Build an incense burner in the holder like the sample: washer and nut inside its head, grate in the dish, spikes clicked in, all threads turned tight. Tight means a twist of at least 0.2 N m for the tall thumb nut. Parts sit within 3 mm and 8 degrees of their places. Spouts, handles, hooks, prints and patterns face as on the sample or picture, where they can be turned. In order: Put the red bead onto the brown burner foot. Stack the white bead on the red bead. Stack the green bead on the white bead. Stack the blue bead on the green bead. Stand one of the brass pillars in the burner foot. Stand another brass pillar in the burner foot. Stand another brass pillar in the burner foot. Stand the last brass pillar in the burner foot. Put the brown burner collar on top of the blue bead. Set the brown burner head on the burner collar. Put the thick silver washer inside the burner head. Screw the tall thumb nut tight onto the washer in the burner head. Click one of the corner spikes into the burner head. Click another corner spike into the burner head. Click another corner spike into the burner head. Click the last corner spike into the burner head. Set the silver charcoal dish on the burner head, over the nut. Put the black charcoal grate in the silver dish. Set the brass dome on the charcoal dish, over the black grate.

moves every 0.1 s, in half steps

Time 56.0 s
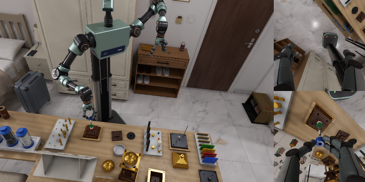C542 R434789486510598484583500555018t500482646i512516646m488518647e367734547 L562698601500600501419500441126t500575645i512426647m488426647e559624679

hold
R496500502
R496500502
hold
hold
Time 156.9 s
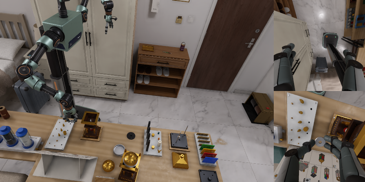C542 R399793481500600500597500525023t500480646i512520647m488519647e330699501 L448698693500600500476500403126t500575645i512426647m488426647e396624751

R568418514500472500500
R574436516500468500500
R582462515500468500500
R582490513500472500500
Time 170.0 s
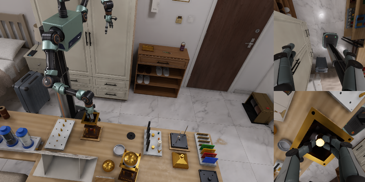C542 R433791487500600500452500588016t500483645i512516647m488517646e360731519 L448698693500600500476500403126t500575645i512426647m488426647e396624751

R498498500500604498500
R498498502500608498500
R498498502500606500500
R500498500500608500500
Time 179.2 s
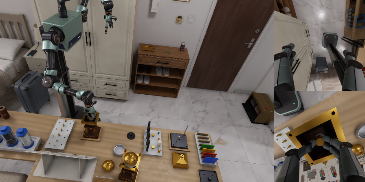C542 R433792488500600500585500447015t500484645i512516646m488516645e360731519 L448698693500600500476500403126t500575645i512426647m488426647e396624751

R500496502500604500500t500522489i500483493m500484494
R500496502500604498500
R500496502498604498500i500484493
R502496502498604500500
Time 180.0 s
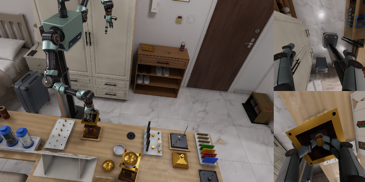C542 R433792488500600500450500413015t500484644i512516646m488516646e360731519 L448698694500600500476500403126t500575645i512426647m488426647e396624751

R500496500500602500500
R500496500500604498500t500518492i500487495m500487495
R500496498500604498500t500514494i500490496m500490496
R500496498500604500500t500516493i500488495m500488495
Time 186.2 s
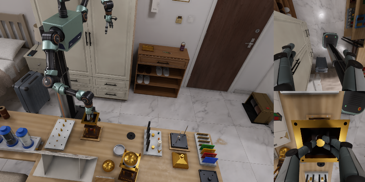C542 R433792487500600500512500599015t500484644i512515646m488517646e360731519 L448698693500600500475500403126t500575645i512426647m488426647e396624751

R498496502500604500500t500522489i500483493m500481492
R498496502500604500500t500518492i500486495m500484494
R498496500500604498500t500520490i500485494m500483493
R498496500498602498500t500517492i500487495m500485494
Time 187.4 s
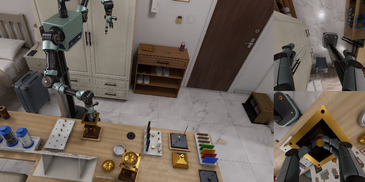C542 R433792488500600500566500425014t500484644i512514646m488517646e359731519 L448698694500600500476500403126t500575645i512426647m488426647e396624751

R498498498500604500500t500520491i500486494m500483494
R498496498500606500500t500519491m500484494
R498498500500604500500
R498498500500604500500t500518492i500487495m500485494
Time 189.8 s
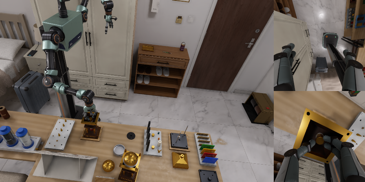C542 R434790488499600500414499448022t500480645i512519646m488520646e361731519 L448698694500600500476500403126t500575645i512426647m488426647e396624751

R496498500500388500500i500502500
R496498500500390500500m500501500
R496498500500388500500
R496498502500388500500i500501500
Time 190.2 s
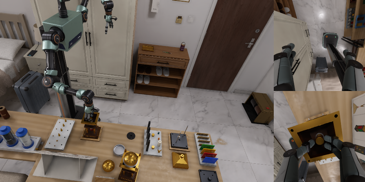C542 R433790488500600499479499402025t500479645i512520646m488521646e360731519 L448698693500600500476500403126t500575645i512426647m488426647e396624751

R496498502500386500500
R496498500500388500500
R496498498500390500500
R496498498500388500500
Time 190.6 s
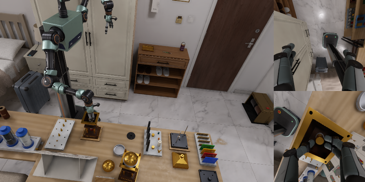C542 R433790488500600499558499418025t500479645i512521646m488521646e359730518 L448698694500600500476500403126t500575645i512426647m488426647e396624751

R496498500500390502500
R496498500500390502500
R498498500500388500500
R498498498500390500500
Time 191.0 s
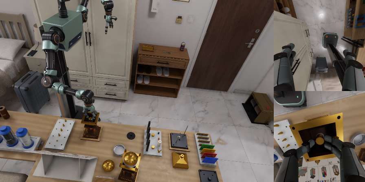C542 R433790488500600499599500486025t500479645i512521646m488521646e359730518 L448698694500600500476500403126t500575645i512426647m488426647e396624751

R498498498500390500500
R498498498500390502500
R498498500500390502500
R500498500500390500500
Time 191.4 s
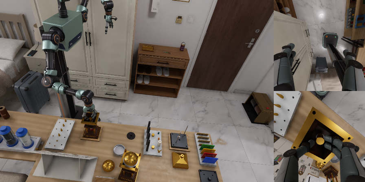C542 R433790487499600500578501562025t500479645i512521646m488521646e359730518 L448698693500600500476500403126t500575645i512426647m488426647e396624751

R500498500500390500500
R500498500500388500500
R500498500500390500500
R500498500500388500500
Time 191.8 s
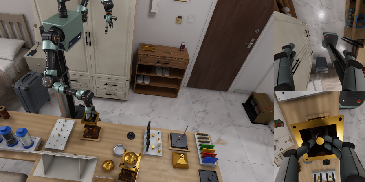C542 R433790487500600500508500600025t500479645i512521646m488521646e360730518 L448698694500600500476500403126t500575645i512426647m488426647e396624751

R500498500500388500500
R500498502500388500500
R500498502500388500500
R498498502500396500500
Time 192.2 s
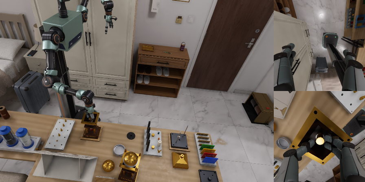C542 R434790487500600500433500574025t500479645i512521646m488521646e360730518 L448698693500600500476500403126t500575645i512426647m488426647e396624751

R498504502500432500500
R498508500
R498506500
R498502500500500500500
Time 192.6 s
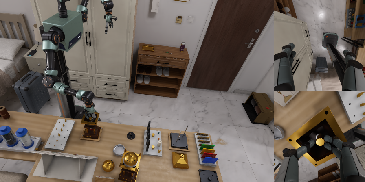C542 R434792487500600500419500559025t500479645i512521646m488521646e360731519 L448698694500600500476500403126t500575645i512426647m488426647e396624751

hold
hold
Rt500504500i500496500m500496500
R498500500498508500500t500505500
R498500500498542500500i500496500m500496500
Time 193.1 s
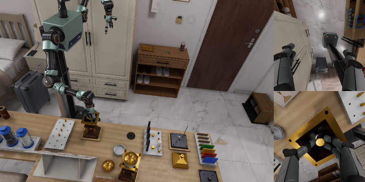C542 R434792487500600500421500561020t500481645i512518646m488519646e361731519 L448698694500600500476500403126t500575645i512426647m488426647e396624751

R496498500500580498500t500506498i500495499m500495499
R496498500500600498500t500519491i500486494m500485494
R496498500500604500500t500529483i500478489m500477489
R496498500500604500500t500525486i500481491m500480491
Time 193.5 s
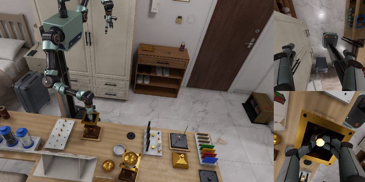C542 R433792487500600499475500597015t500484644i512516645m488516646e360731519 L448698693500600500476500403126t500575645i512426647m488426647e396624751

R496496500500604498500t500525487i500482492
R496496502500604498500t500525487i500481492m500480492
R496496502500602500500t500526486i500480491m500479491
R496496502500606500500
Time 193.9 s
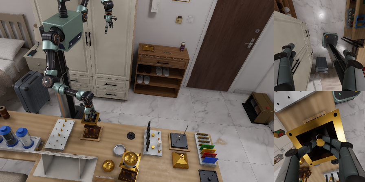C542 R433793487500600500549500587015t500484644i512516645m488516646e360731519 L448698693500600500476500403126t500575645i512426647m488426647e396624752

R496496502500604500500
R496496502500604498500
R498496502500604498500
R498496502500604500500
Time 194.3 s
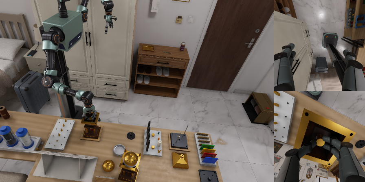C542 R433793488500600500596500529015t500484644i512516645m488516646e359731519 L448698693500600500476500403126t500575645i512426647m488426647e396624751

R498496502500604500500
R498496502498604500500
R498496502498606500500
R500496502500604500500
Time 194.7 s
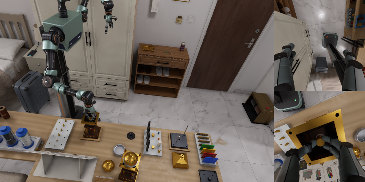C542 R433793488500600499589500455015t500484644i512516645m488516646e359731519 L448698694500600500476500403126t500575645i512426647m488426647e396624751

R500496502500604498500
R500496500500606498500
R500496500500606498500
R500496500500604500500
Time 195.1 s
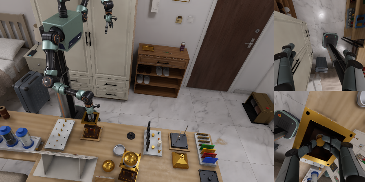C542 R433793488500600500533500406015t500484644i512515645m488516646e360731519 L448698694500600500476500403126t500575645i512426647m488426647e396624751

R500496500500604500500
R500496500500602500500
R500496500500604498500t500525487i500480492
R498496498500606498500
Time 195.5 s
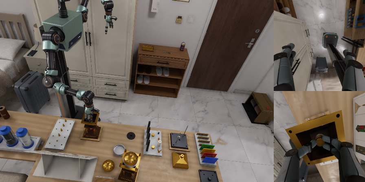C542 R434793488500600500459500409015t500484644i512516645m488516646e360731519 L448698694500600500476500403126t500575645i512426647m488426647e396624751

R498496498500606500500
R498496498500604500500
R498496498500604500500
R498496498500602500500t500524488i500481492m500480492
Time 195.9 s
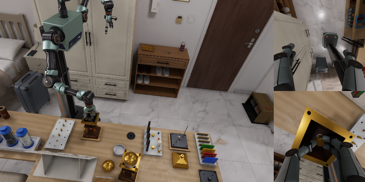C542 R434793488500600500407500463015t500484644i512515646m488516646e360731519 L448698694500600500476500403126t500575645i512426647m488426647e396624752

R498496498500598500500
R496496500500564500500
hold
Rt500523489i500482493m500481492
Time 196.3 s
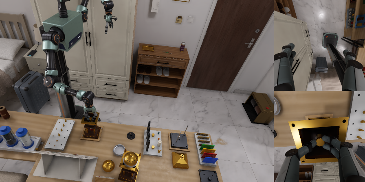C542 R434793488500600500400500509015t500484644i512515646m488516646e361731519 L448698693500600500476500403126t500575645i512426647m488426647e396624752

hold
Rt500517492i500487495m500486494
Rt500506498i500496499m500495499
R498494500t500499500i500501500m500501500
R498488500t500498500i500502500m500502500
R498484500500494498500i500502500m500502500
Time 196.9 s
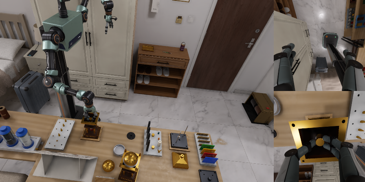C542 R434792488499600500400499509019t500481645i512517646m488518646e361731519 L448698693500600500475500403126t500575645i512426647m488426647e396624752

R498486502500458500500
R498494502500420500500t500499500i500502500m500501500
R498498504500400500500t500498500i500502500m500502500
R496498502500396500500i500502500
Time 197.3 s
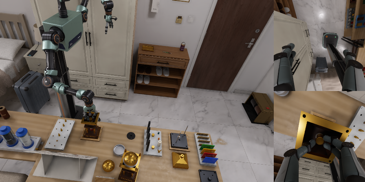C542 R434790488500600500408500460022t500480645i512519646m488519646e360731519 L448698694500600500476500403126t500575645i512426647m488426647e396624751

R496498502500398500500t500498500
R496498502500398500500
R496498502500396500500
R496498500500396500500i500501500
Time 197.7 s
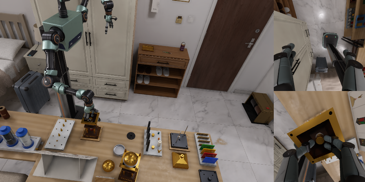C542 R433790488500600500461500408025t500479645i512520646m488520646e360731519 L448698694500600500476500403126t500575645i512426647m488426647e396624751

R496498500500398500500
R496500500500398500500
R496500500500396500500
R496498500500394500500
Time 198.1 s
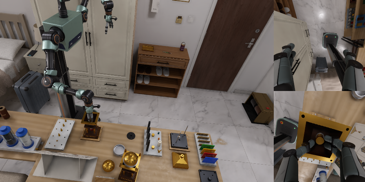C542 R433791488500600500535500406025t500479645i512521646m488520646e359731518 L448698694500600500476500403126t500575645i512426647m488426647e396624751

R496498500500394500500
R498498500500396502500
R498498500500398502500
R498498498500396500500
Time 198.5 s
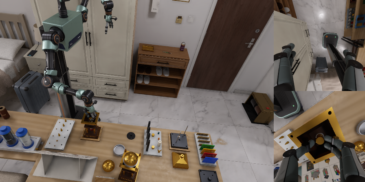C542 R433790488499600500590500457025t500479645i512521646m488520646e360731518 L448698694500600500476500403126t500575645i512426647m488426647e396624751

R498498498500396500500
R498498498500398500500
R498498500500396500500
R498498500500396500500
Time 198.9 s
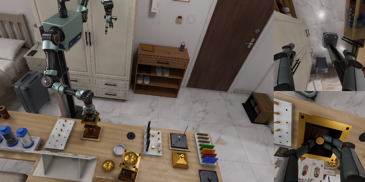C542 R433790488500600500595500531025t500479645i512521646m488520646e359730518 L448698694500600500476500403126t500575645i512426647m488426647e396624751

R498498500500396500500
R500498498500396500500
R500498498500396500500
R500498500500396500500
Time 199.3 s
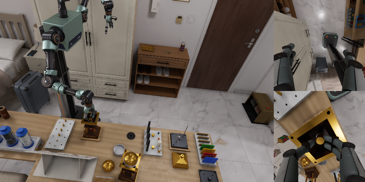C542 R433790487500600500547500588025t500479645i512521646m488520646e360730518 L448698694500600500476500403126t500575645i512426647m488426647e396624751

R500498502500394500500
R500498502500396500500
R500498502500396500500
R500496500498396500500
